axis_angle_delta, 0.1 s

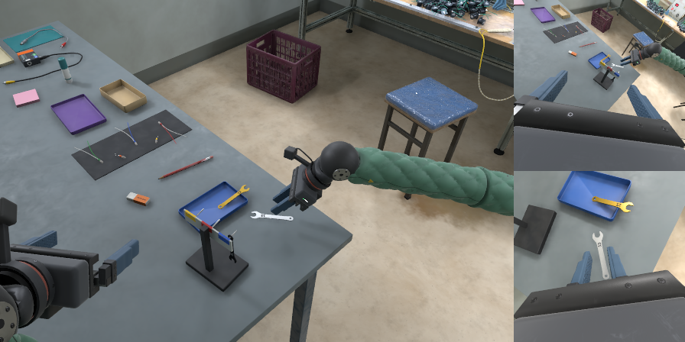R 928 7 50, 43 48 -77, 72 -70 -4, 29. L 780 447 382, 59 -61 -53, -70 -71 4, 110. Camera 361 462 851, 60 -41 -69, -57 -82 0

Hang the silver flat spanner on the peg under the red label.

right position: 0.3 0.6 -1.3; rotation: -0.56 -0.45 0.70 2.9
left position: 0.0 0.0 0.0; rotation: 0.53 -0.83 -0.17 0.1
